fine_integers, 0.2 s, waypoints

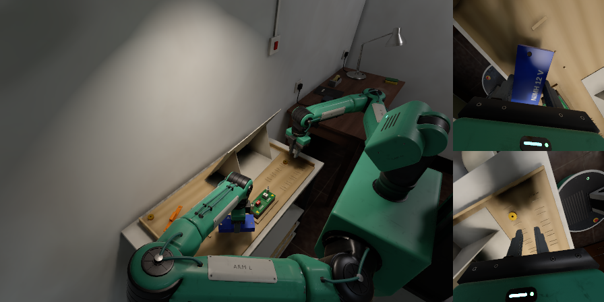R 418 -305 125, 1 0 -100, -95 31 0, 24. L 420 160 104, 1 1 -100, 64 -77 0, 57. Camera 137 567 882, 47 -59 -65, -79 -62 -1
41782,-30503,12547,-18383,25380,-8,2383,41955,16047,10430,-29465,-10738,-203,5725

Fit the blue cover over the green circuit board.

41760,-30499,12558,-18387,25375,-12,2384,42354,13216,11041,-30963,-5031,-177,5135
